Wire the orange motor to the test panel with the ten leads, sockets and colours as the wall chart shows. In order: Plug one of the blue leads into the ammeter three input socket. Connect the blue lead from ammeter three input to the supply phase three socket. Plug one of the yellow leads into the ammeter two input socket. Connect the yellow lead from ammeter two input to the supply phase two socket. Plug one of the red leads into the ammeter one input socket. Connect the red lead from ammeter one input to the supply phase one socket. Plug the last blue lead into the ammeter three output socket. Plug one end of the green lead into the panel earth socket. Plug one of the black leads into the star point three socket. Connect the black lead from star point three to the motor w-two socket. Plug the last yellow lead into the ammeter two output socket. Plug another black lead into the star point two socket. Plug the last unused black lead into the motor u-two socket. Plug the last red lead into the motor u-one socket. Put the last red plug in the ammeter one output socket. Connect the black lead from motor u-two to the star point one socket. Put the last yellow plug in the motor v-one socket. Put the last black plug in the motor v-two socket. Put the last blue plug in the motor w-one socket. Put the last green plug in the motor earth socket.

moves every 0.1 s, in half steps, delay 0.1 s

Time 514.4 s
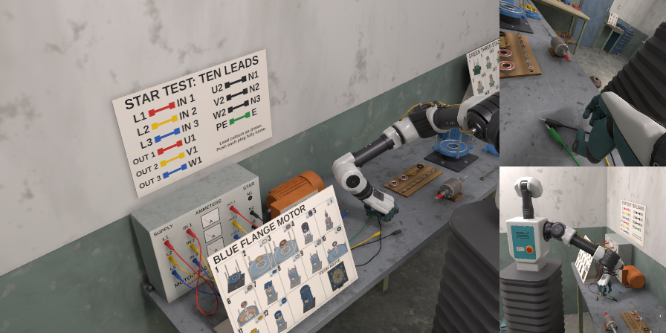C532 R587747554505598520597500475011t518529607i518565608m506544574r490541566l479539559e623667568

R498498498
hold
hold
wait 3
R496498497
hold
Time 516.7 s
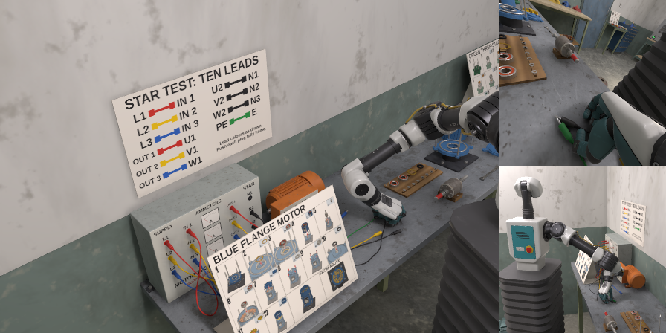C532 R596755561506596528597501476011t517529606i518565608m506544574r490541566l479539559e628668568

R533500517507500497500t500501500
R516500513504500499500
R496496507
R489488504
R492476500
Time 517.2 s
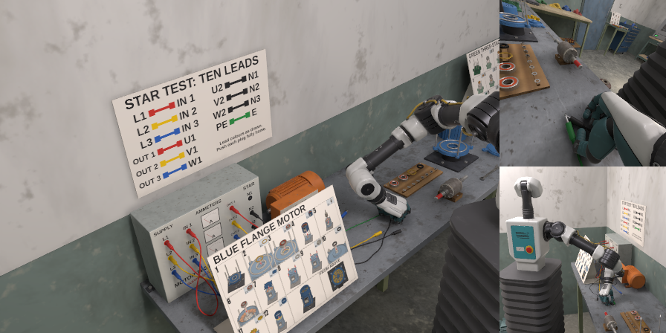C532 R600755564507595532597500476010t517529606i518565608m506544574r490541566l479539559e628664570

R496464499
R498460498
R499470496t500499500
R499486496
hold
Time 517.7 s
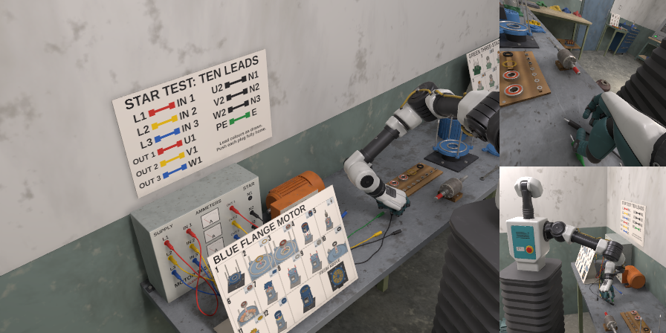C532 R599748564507595532597500476010t517529606i518565608m506544574r490541566l479539559e624654573

hold
hold
R500496500500514498500
R502498502500528498500
R501500504500534500500
R501500504500532500500
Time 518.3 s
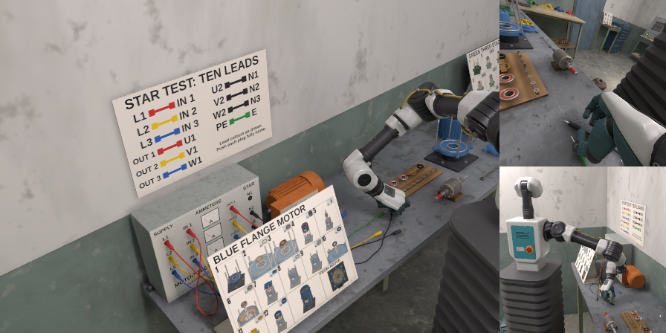C532 R599748565511594531594499467011t517529606i518565608m506544574r490541566l479539559e623654573

R501502504500532500500
R503504505500532500500
R503506505500532500500
R501508504500532500500
R501510504500532500500
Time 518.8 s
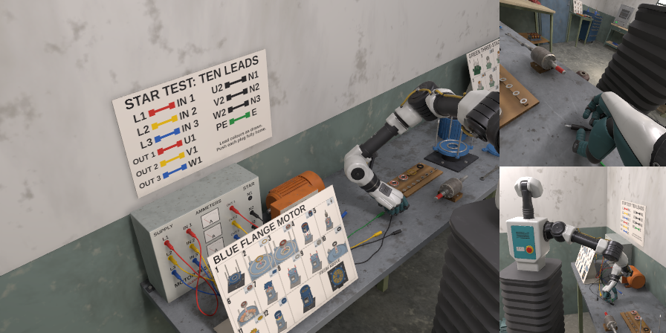C532 R600749566520594526581499441011t517529606i518565608m506544574r490541566l479539559e624654573

R501510504502530500500
R502516502502520500500
R500520500
R501516496
R501508496
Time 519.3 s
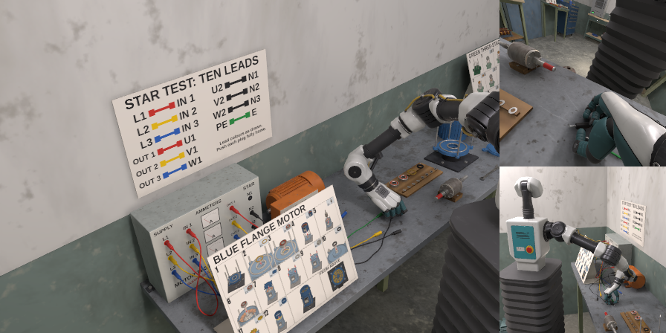C532 R601754567525594522567500425011t517529606i518565608m506544574r490541566l479539559e627660572

hold
R500502498
Rt499505501i500495501
hold
hold
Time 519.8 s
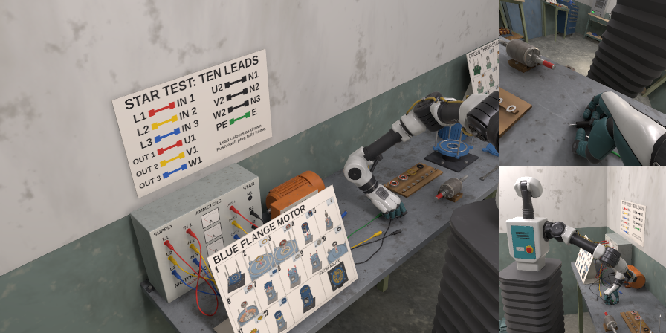C532 R601755567525594522567500426010t518529606i518565607m506544574r490541566l479539559e628662571

Rt500502499i501497499
Rt501509496i502490495m500500498r500500498l500500498
Rt501516491i503484490m500500497r500500497
Rt501514494i502487493l501500497
Rt500508497i501492497m500500497r500500497l501501497
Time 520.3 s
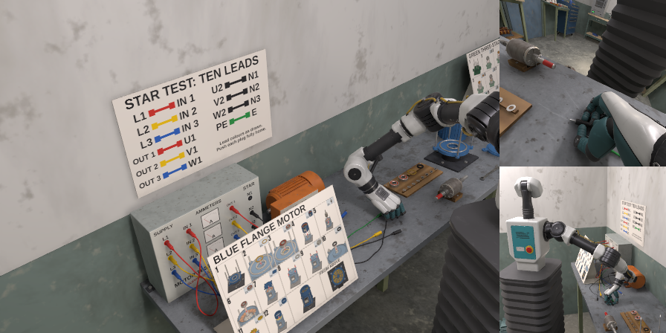C532 R601755567525594522567500426000t519536604i519557605m506544572r490541564l478539558e628662571

Rt500512494i500488494m500500497r500500497
Rt501516491i500485491m500500497l501501498
Rt502518490i502483490m500500497r500500497l500500498
Rm501500497l500500498
Rm501500497r500501497l500500498
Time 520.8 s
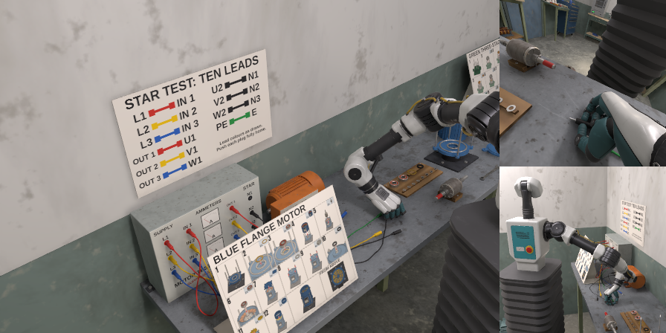C532 R601755567525594522567500426000t518537605i519556606m506544568r490541560l479540554e628662571

hold
Rt502518489i504483489m500501498r499501498l500501498
hold
R498494498500500500500
R496486497m500501499r500501499l500501499
R489474494500496500500t502516490i504484490
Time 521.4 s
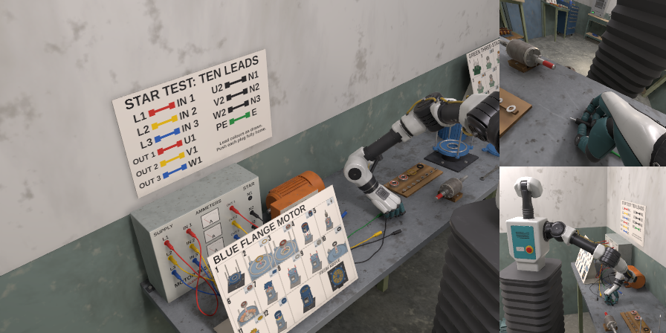C532 R601755567525594522567499426000t519537605i519556607m507545564r490542557l478541551e628662571

R480466488500492500500t501512493i503488492m500501498r500501499
R467462483498486502500t500508496i501492495r500501499
R453462478495482503500t500507496
R442458474494476507500
R433454470496472509500m500499501
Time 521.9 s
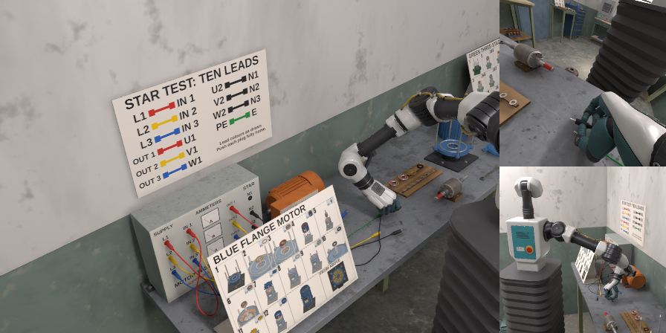C532 R594748564522595522573499432000t518537605i519556607m507546562r490543555l478542550e624658572

R427446469498468512500
R423442468497466516500
R423440468496466518500
R423440468498466520500
R425442468497466524500
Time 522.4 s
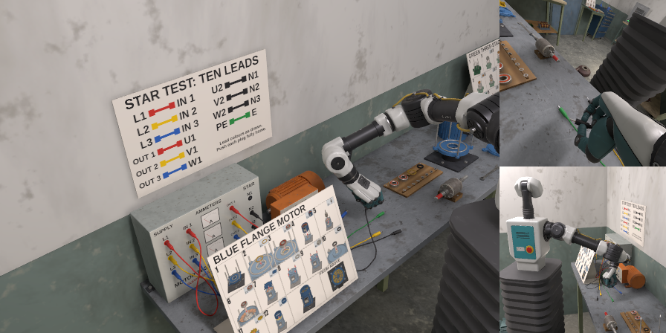C532 R575735557504597522589507455000t518536605i519556607m507545563r490543555l478542550e617658571

R431444469497468524500
R432444472497470524500
R430446471497472526500
R432448472498472528500
R433452470498472528500
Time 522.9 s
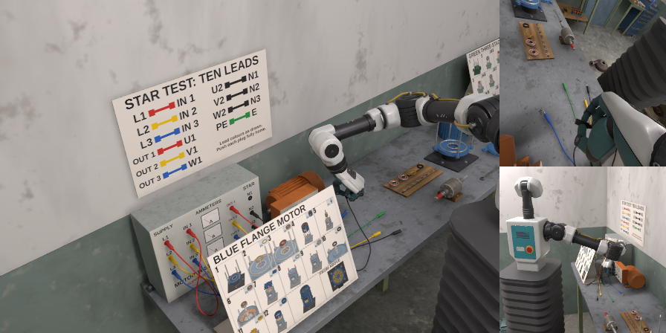C532 R555720550477596517595526481000t518536605i519556607m507545563r490543555l478542550e611658570

R431454469496472530500
R431458469496472528500
R429460469496472528500
R425464466496472530500t500509496i502491495
R422468464497474532500t500511494i502490493
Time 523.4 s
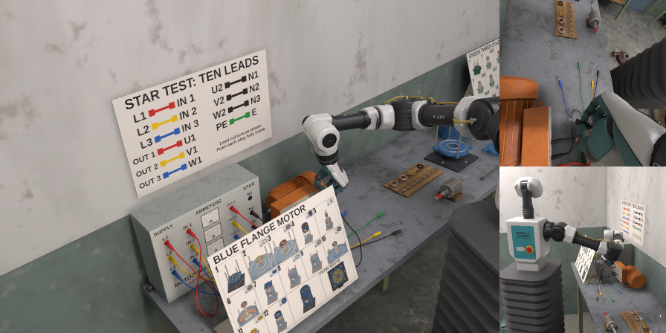C532 R536709542451587505587549503000t518536605i519556607m507545563r490543555l478542550e605661567

R421472459497474532500t500509496i502491495
R421480455498476530500t501511494i502490493
R420488453498476530500t501513493i503488492
R419494447497476532500t501515492i503486491
R423498445497478532500t502517490i504484489
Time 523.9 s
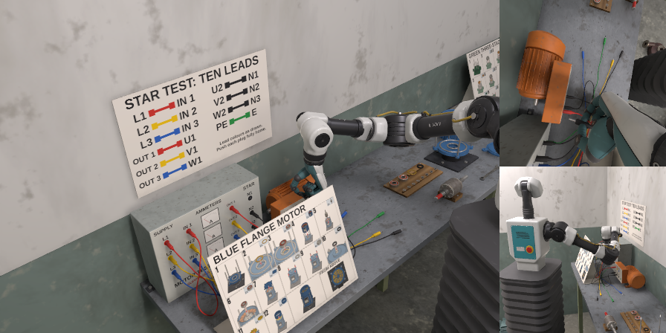C532 R514703531430571489568571520000t518537605i519556607m507545563r490543555l478542550e598671558

R429502449500480529500t502518489i504483488
R440502455501484525500
R453502462500488520500
R465502470499490516500
R478500479500494510500
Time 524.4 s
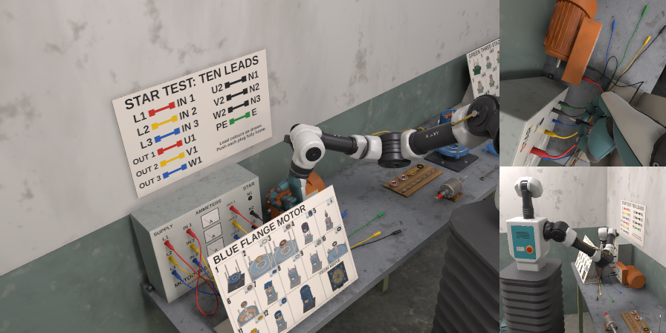C532 R496703519419553476546584529000t519537605i519556607m507545563r490543555l478542550e592680547

R487498485501496506500t501514491i503486490
R495498493501498504500t500510495i502489494m500501499
R501498496t500507496i502492495
hold
hold
